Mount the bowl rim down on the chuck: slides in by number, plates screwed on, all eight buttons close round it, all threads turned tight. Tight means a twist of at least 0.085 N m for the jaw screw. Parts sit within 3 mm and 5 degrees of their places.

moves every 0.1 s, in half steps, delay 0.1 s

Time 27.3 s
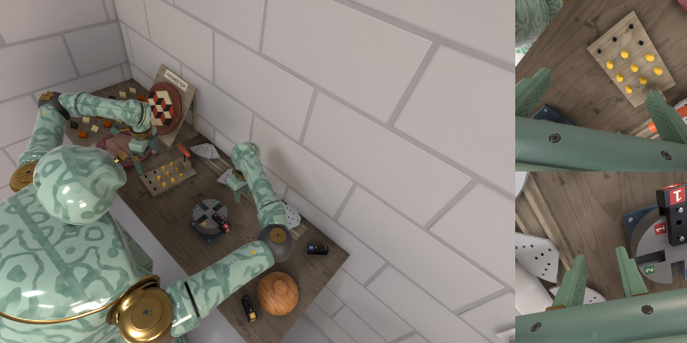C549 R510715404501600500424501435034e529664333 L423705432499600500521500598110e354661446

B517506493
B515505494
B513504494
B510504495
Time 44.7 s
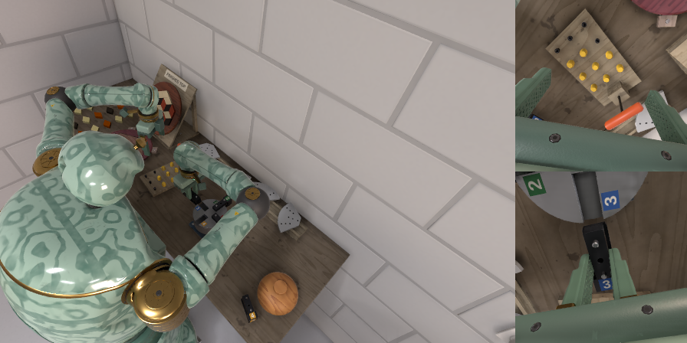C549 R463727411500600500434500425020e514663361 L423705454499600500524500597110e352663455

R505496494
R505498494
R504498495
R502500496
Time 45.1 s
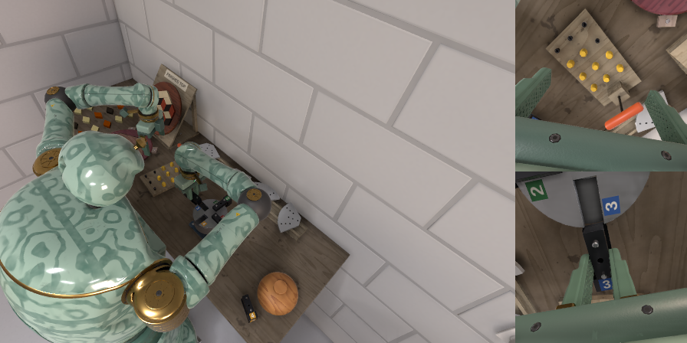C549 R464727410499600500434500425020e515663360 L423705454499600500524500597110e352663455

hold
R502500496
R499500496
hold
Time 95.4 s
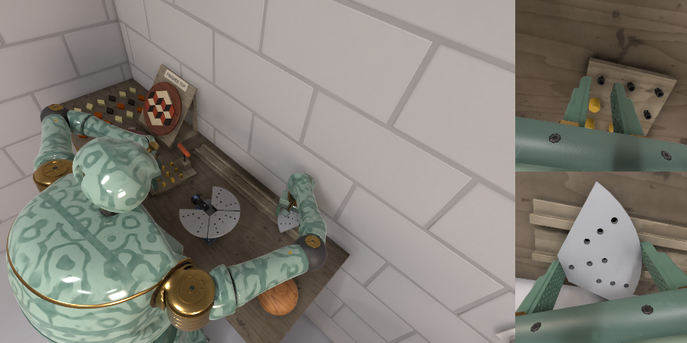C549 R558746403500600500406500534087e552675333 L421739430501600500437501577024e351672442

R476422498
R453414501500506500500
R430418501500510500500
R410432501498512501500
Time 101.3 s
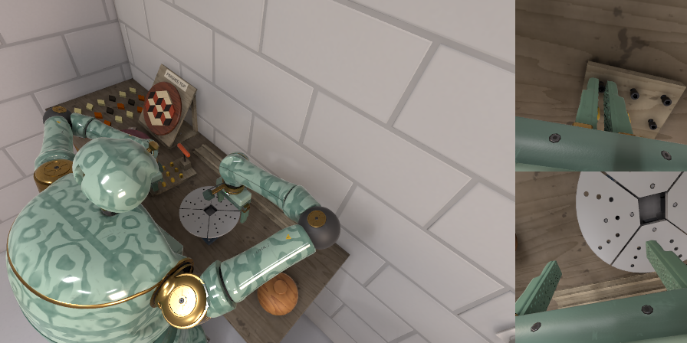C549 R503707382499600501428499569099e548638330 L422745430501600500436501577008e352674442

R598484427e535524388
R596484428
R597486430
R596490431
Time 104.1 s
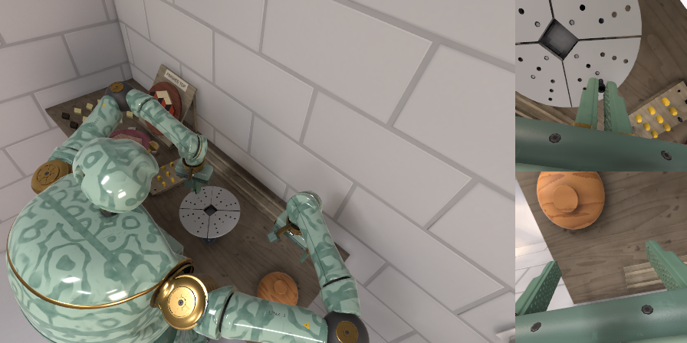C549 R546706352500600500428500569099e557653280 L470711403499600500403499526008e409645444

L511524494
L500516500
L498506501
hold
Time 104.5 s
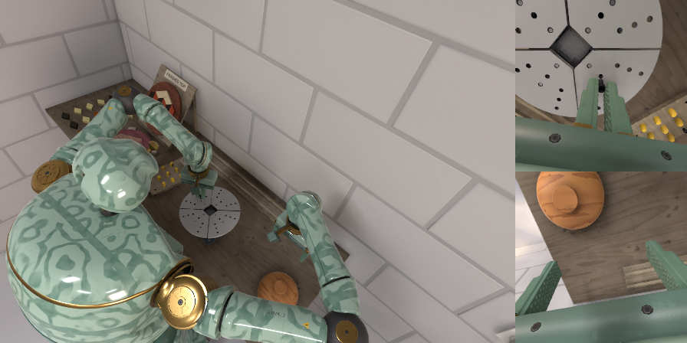C549 R546706352500600500428500569099e557653280 L472715402500600500402500522008e414648442

hold
L499506498
L499514498e502518503
L500516500
L500512500
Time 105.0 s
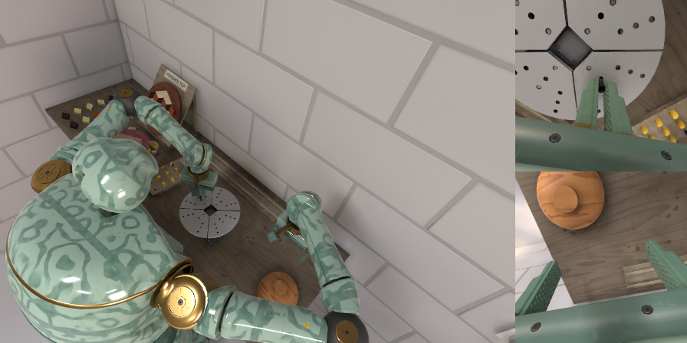C549 R546706352500600500428500569099e557653280 L472717402500600500403500522008e414649443

L500510500
L499510498
hold
hold
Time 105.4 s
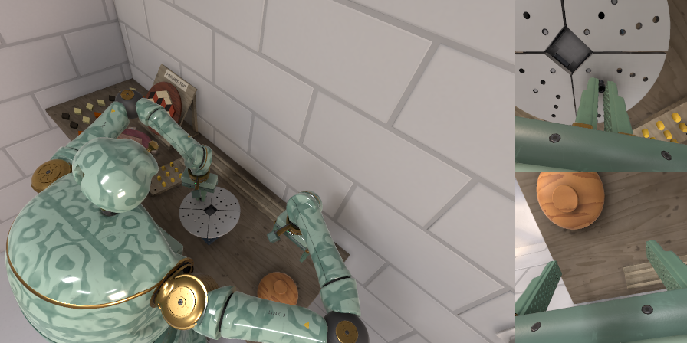C549 R546706352500600500428500569099e557653280 L473719402500600500403500522008e414651443

hold
L500502500
L500508500
L500510500
L500508500500502500500
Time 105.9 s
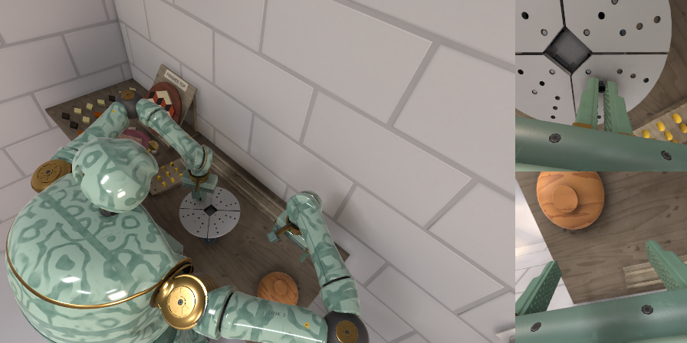C549 R546706352500600500428500569099e557653280 L473720402500600500403500522008e414652443

L499504498500514500500
L502500499500532500500
L502500499498556501500
L500500497500576500500
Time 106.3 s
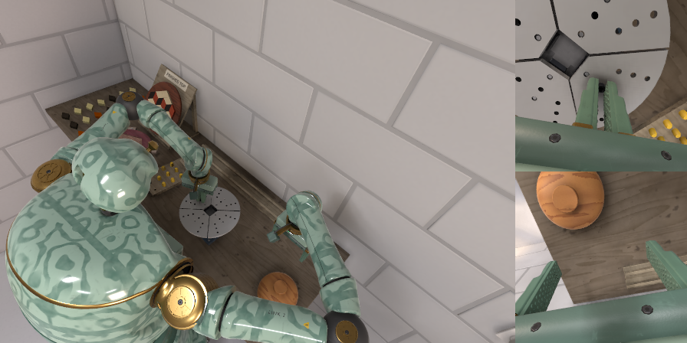C549 R546706352500600500428500569099e557653280 L472721402500600500406500534008e415654443

L500500497499594498500e499542506
L500500497500606500500
L502500499498610501500
L502500499498610501500e498544501
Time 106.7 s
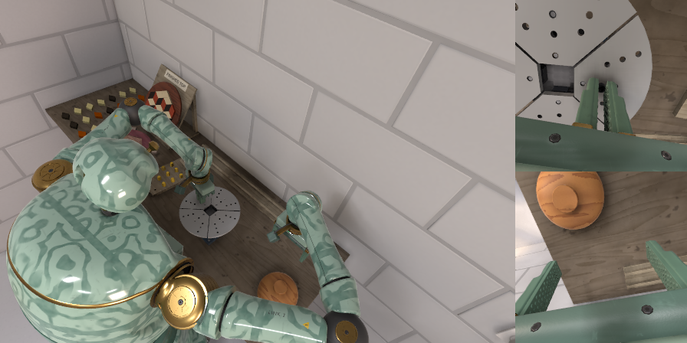C549 R546706352500600500428500569099e557653280 L473721402500600500447500585008e414661445

L502500499499610498500
L502500499499612498500
L502500499500612500500e502544499
L502500499500612500500
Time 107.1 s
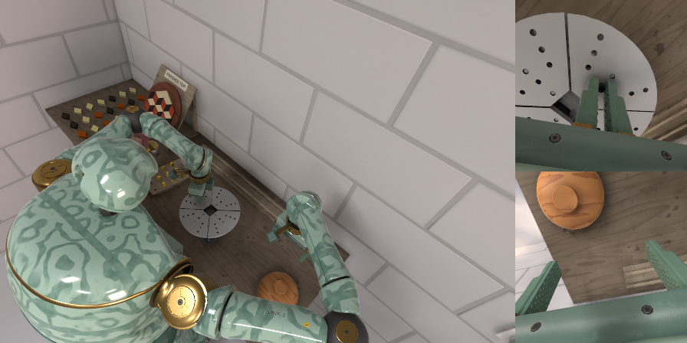C549 R546706352500600500428500569099e557653280 L473721402500600500527500596008e414669445

L502500499499612498500
L502498499499610498500e500546493
L502500499500610497500
L502500499502610499500e504544489
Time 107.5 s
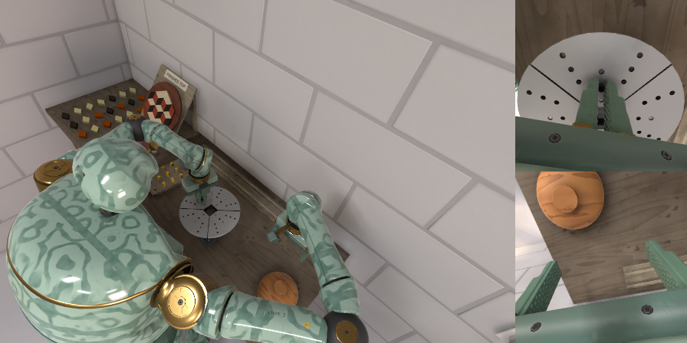C549 R546706352500600500428500569099e557653280 L473721402500600499589500545008e415679444

L502498499500610500500
L502498499500610500500
L502500499499612498500e501524492
L502500499499610498500e498510497
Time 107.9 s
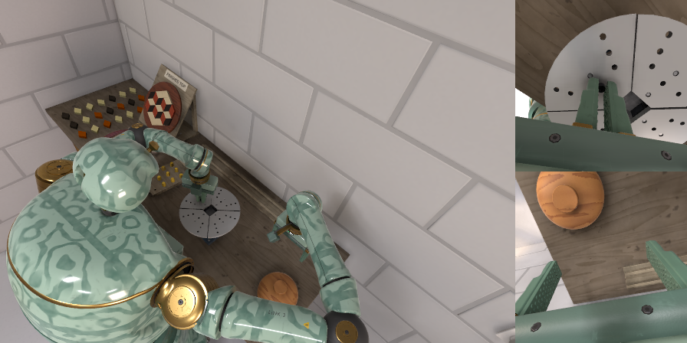C549 R546706352500600500428500569099e557653280 L472721403500600500594500465008e415687441

L502500499499610498500e499504498
L502500499500612500500e500504500
L503500500502612499500e500502500
L503500500502610499500e500498500
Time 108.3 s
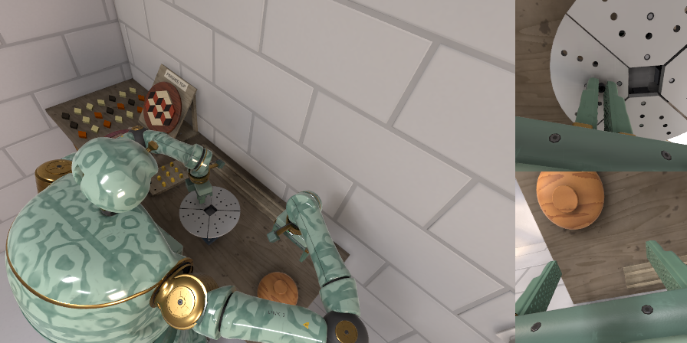C549 R546706352500600500428500569099e557653280 L472721403500600499537499407008e415688441

L502500499500610500500e500502500
L502500499500612500500e500500500
L502500499499612498500e500504500
L502500499499606498500e500508497
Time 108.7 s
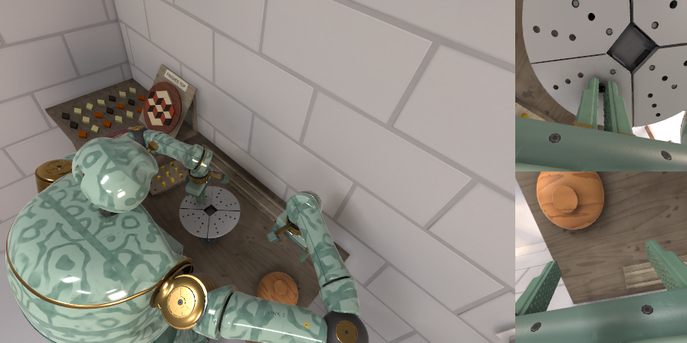C549 R546706352500600500428500569099e557653280 L472721403500600500456500410008e415688441

L502500499500586500500
L502500499500562500500
L502500499500534500500
hold
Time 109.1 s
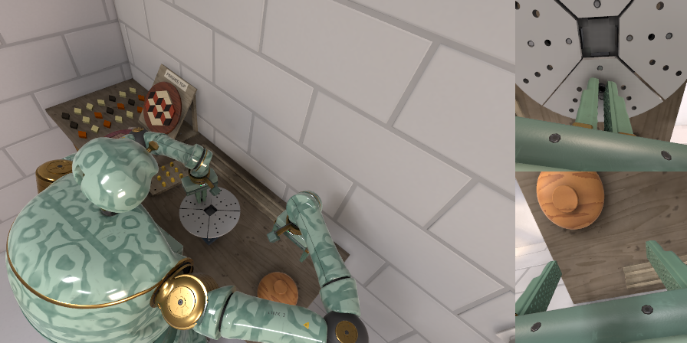C549 R546706352500600500428500569099e557653280 L472721403500600500411500455008e415690440

hold
L502496499500484500511
L502494499500466500500
L500496497500444500500
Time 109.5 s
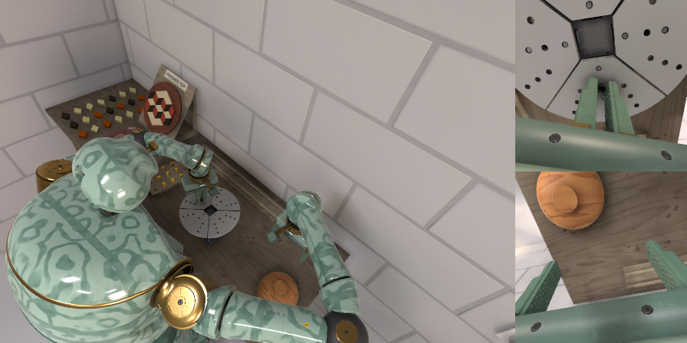C549 R546706352500600500428500569099e557653280 L473721403500600500410500456020e416690440

L499498498502424499500
L497498500502406499500e496468511
L500498500499394498500
L500498500499390498500
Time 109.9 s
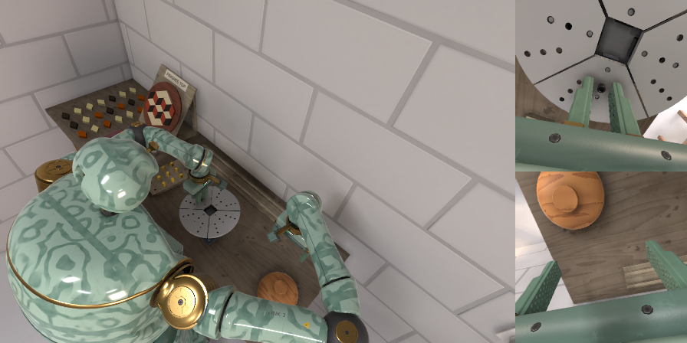C549 R546706352500600500428500569099e557653280 L473721402500600500446500416019e415683442

L498498501500390500500
L499498498500390500500e498462507
L499500498500390500500
L499500498500388500500
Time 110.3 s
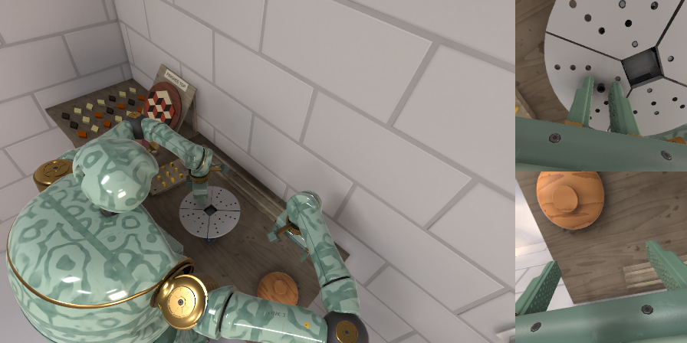C549 R546706352500600500428500569099e557653280 L473721402500600500525500403019e414674444

L500498500500388500500
L497498500500390500500
L497498500500390500500
L500498500500390500500e500466497
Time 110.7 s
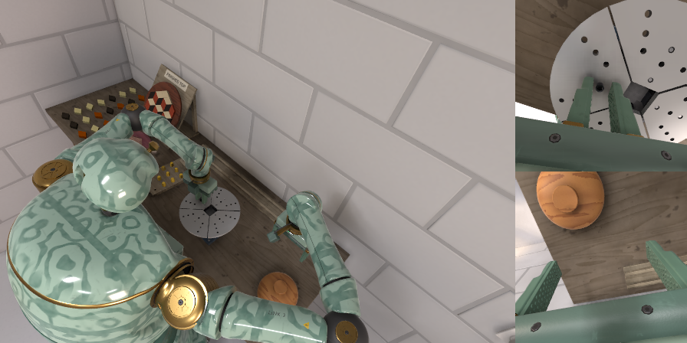C549 R546706352500600500428500569099e557653280 L473721402500600499589500454019e414665445

L500500500500390500500
L499500498500388500500
L499500498500388500500
L499498498500390500500
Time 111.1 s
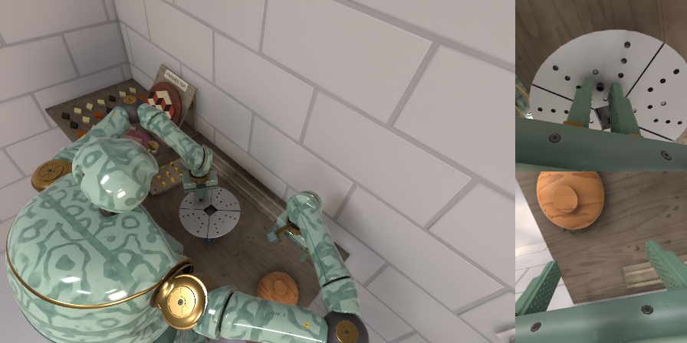C549 R546706352500600500428500569099e557653280 L473721402500600499594500535019e414657444

L497498500500390500500
L499498498500390500500
L500498500500390500500
L500498500500390500500
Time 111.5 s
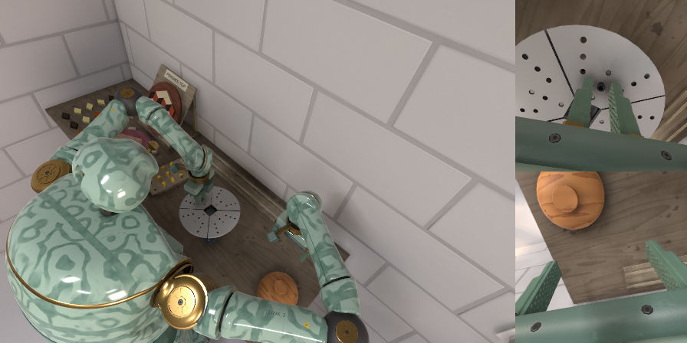C549 R546706352500600500428500569099e557653280 L473721402500600499538500593019e415648442

L499498498500390500500
L499500498500390500500
L498500501500390500500
L498498501500388500500
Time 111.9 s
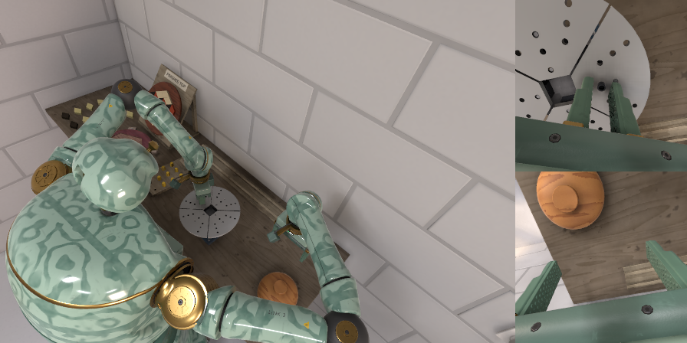C549 R546706352500600500428500569099e557653280 L473721402500600499457501590019e416638438

L499498498500394500500
L499498498500414500500
L500498500500440500489
L500500500500482500500
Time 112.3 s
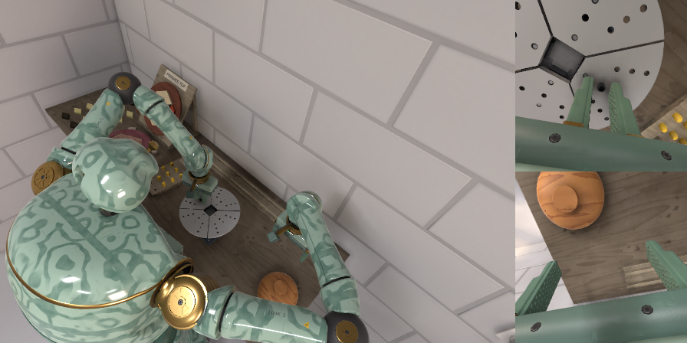C549 R546706352500600500428500569099e557653280 L473721402500600499407500536019e418630433

L500500500500520500491
L500500500500554500500
L499500498500576500500
L499500498500592500500
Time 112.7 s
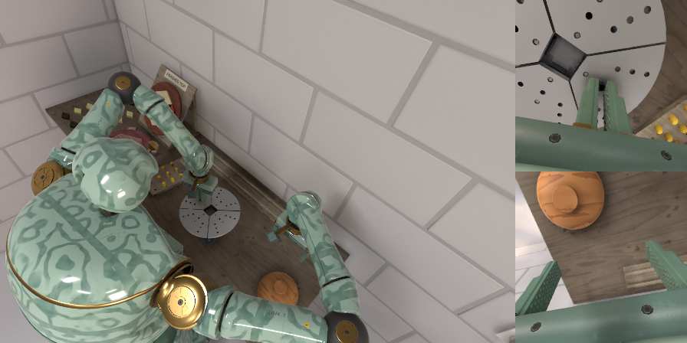C549 R546706352500600500428500569099e557653280 L473721402500600499410500543008e418631434

L499500498500602500500
L499500498498608501500
L499500498498608501500
L499500498500608500500
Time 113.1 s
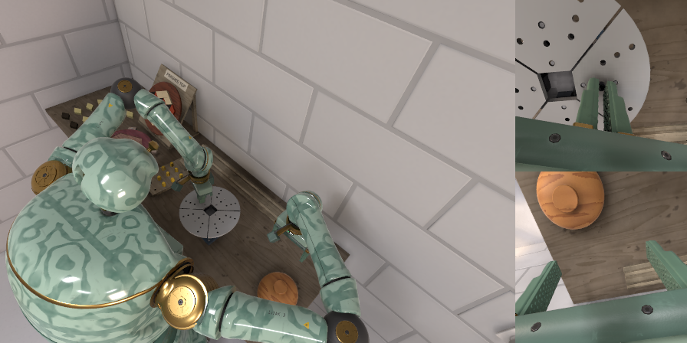C549 R546706352500600500428500569099e557653280 L473721402500600500463500593008e416639439

L500500500500608500500
L500500500500608500500
L500500500500608500500
L500500500500610500500e499548511
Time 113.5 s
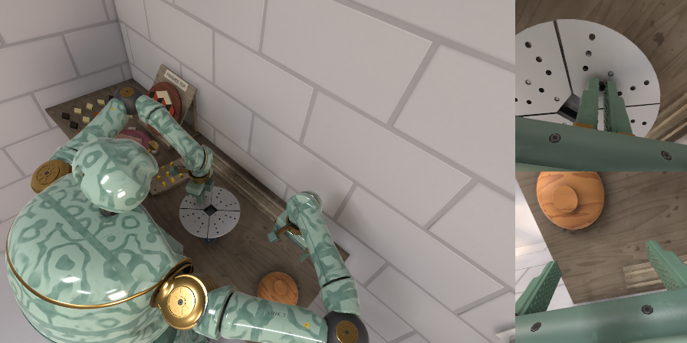C549 R546706352500600500428500569099e557653280 L473721402500600500542500591008e415648442

L500500500500608500500
L500500500500608500500
L502500499500608500500
L502500499500608500500
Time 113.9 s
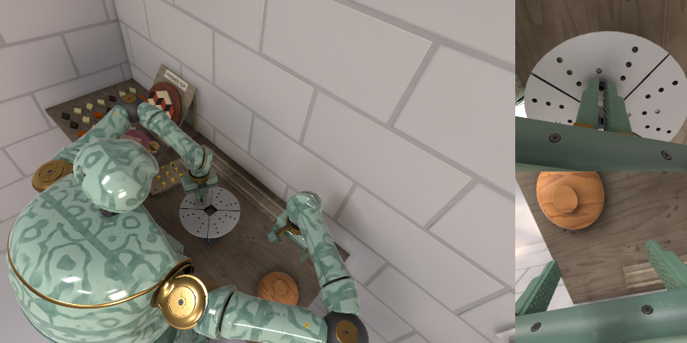C549 R546706352500600500428500569099e557653280 L472721402500600499595500531008e414657444

L500500500500608500500
L500500500499608498500
L500500500499610498500
L502500499500608500500e500546497
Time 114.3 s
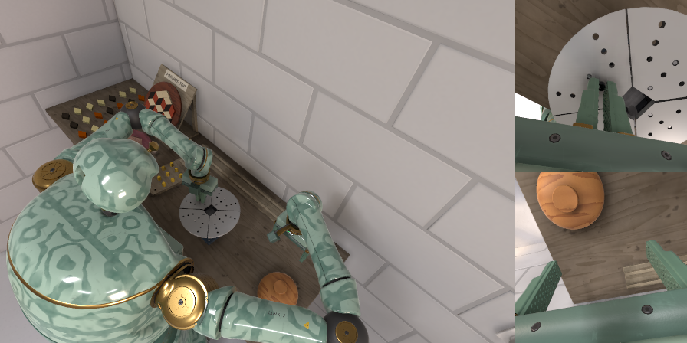C549 R546706352500600500428500569099e557653280 L472721402500600499588500452008e414666445

L502500499500608500500
L502500499499608498500
L502500499499608498500
L502500499499610498500
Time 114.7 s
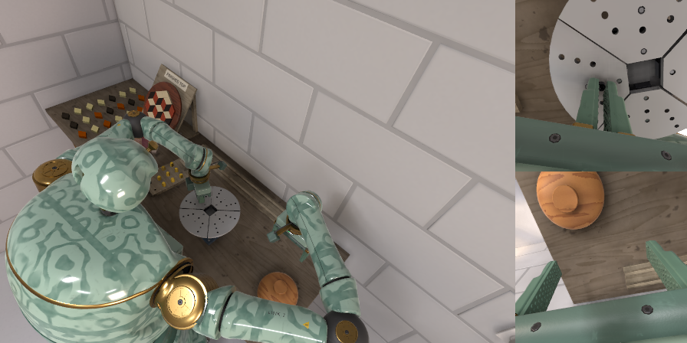C549 R546706352500600500428500569099e557653280 L472721402500600499526500403008e414675444

L502500499499608498500e505546491
L502500499502608499500
L503500498502608499500
L503500498499610498500
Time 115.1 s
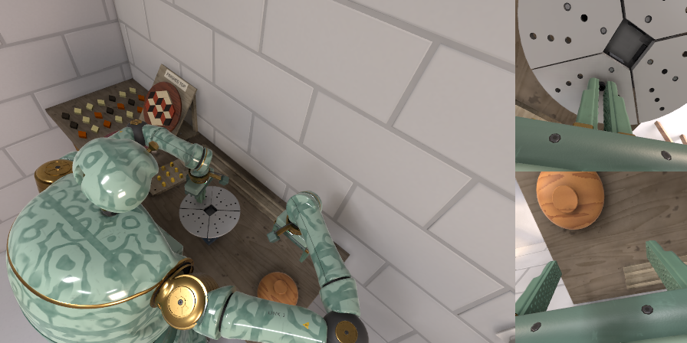C549 R546706352500600500428500569099e557653280 L472721403500600500448500415008e415683443

L503500498499606498500e505544484
L502500496500586500500
L502500496500560500500
L502498496499532498500
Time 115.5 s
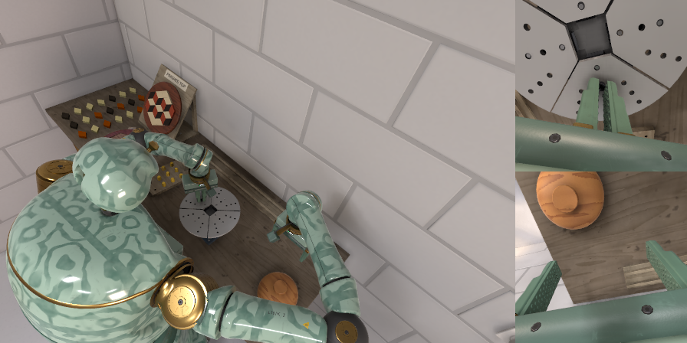C549 R546706352500600500428500569099e557653280 L472721403500600500404500473008e416690440

hold
hold
L500500500500500500500
hold
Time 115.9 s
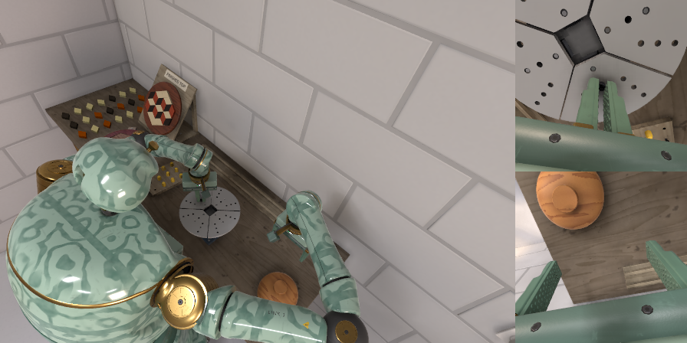C549 R546706352500600500428500569099e557653280 L472721403500600500401500488008e416692439

hold
hold
L500500497500482500511
L502498496500464500500
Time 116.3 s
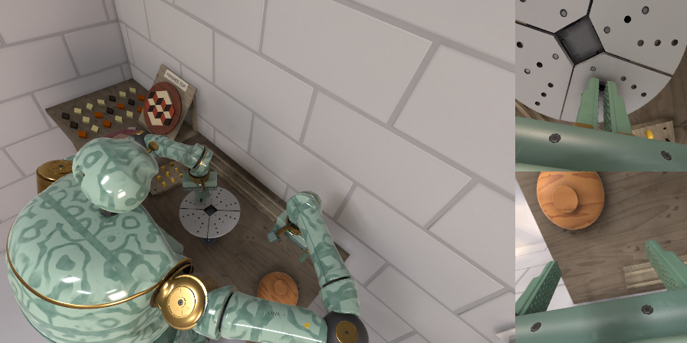C549 R546706352500600500428500569099e557653280 L472721403500600500401500487008e416692439

L500498497500440500500
L499498498500420500500
L499500498500402500500e494470512
L500500500500390500500
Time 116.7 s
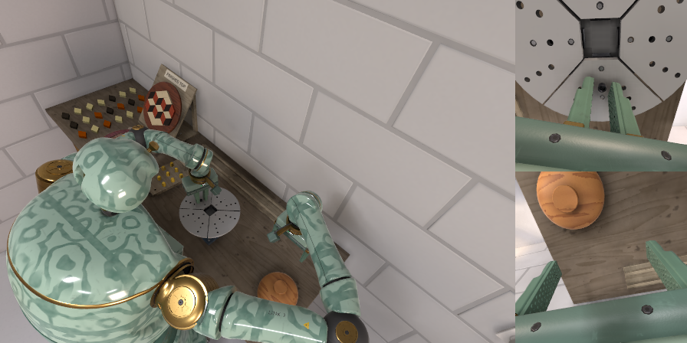C549 R546706352500600500428500569099e557653280 L473721402500600500419500441019e416687441

L500498500502386499500
L499498498502384499500
L497498500499384498500e493466508
L497498500499386498500
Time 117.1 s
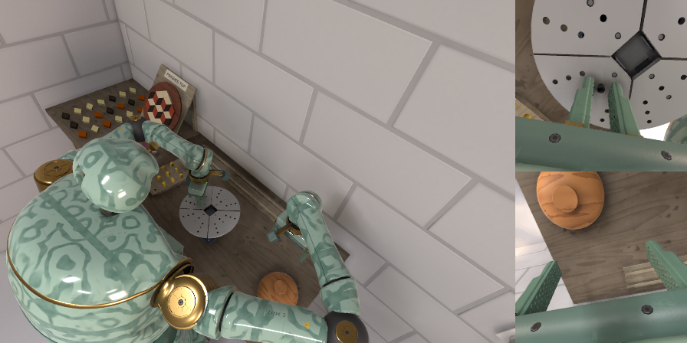C549 R546706352500600500428500569099e557653280 L473721402500600500492500400019e415678444

L499500498500386500500
L500500500500384500500
L500498500500384500500
L499498498500384500500
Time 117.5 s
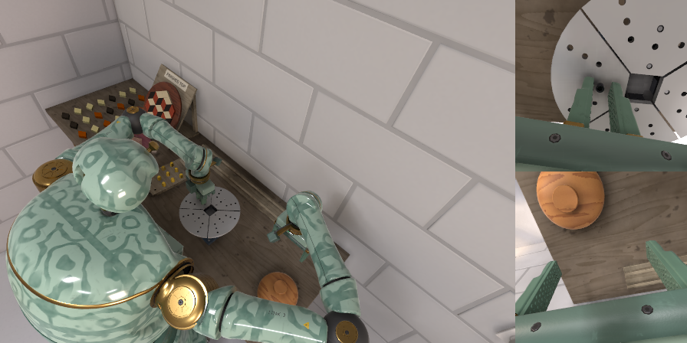C549 R546706352500600500428500569099e557653280 L473721402500600499571499430019e414670445

L499498498500386500500
L499498498500384500500
L498500501500386500500e502464496
L498500501500386500500
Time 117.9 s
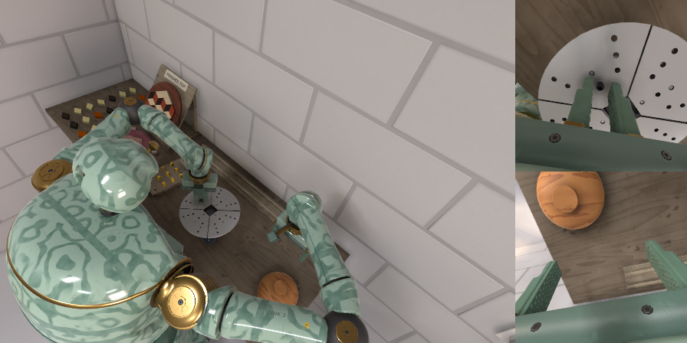C549 R546706352500600500428500569099e557653280 L473721402500600500600500509019e414659444

L499498498500384500500
L499498498500384500500
L499498498500384500500
L500498500500384500500
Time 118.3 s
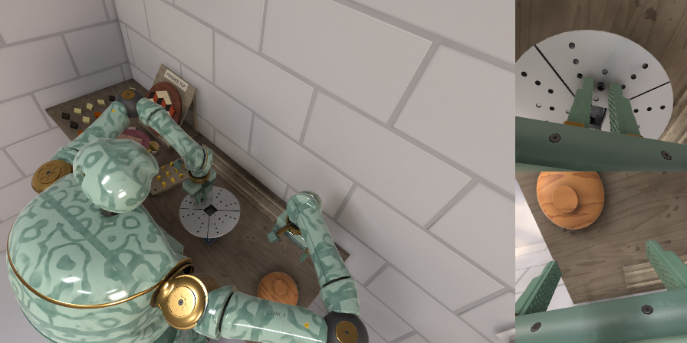C549 R546706352500600500428500569099e557653280 L473721402500600500558500581019e415651443

L500500500500384500500
L499500498500386500500
L497498500500386500500
L497498500500384500500
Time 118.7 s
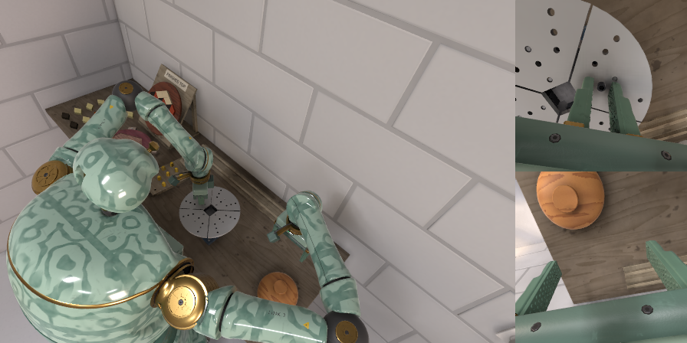C549 R546706352500600500428500569099e557653280 L473721402500600500475500597019e416641439

L500498500500384500500
L500498500500390500500
L499498498500410500500
L499498498502438499490
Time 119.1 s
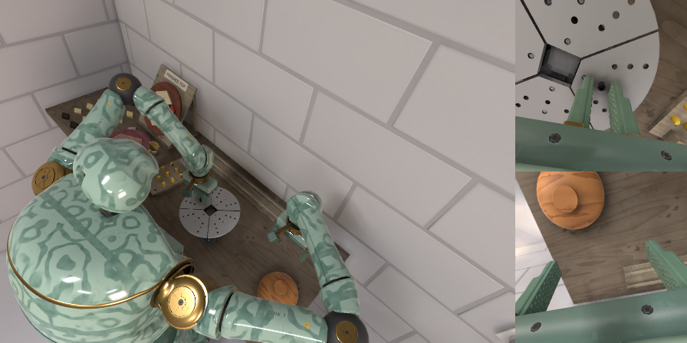C549 R546706352500600500428500569099e557653280 L473721402500600499412500547019e418631434

L499500498500480500500
L500500500500520500491
L500500500500554500500
L500500500500576500500
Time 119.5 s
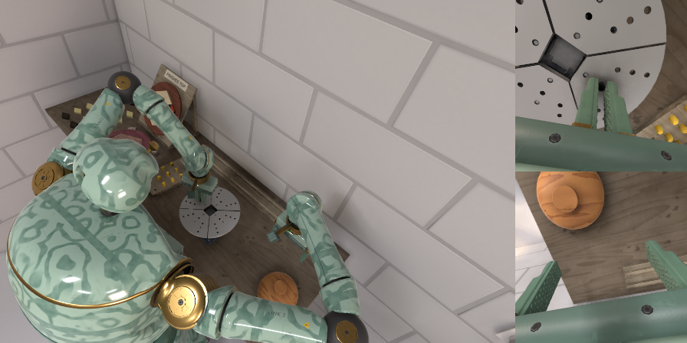C549 R546706352500600500428500569099e557653280 L473721402500600500409500542009e418629432

L500500500500592500500
L500500500500604500500
L500500500500608500500
L500500500498608501500
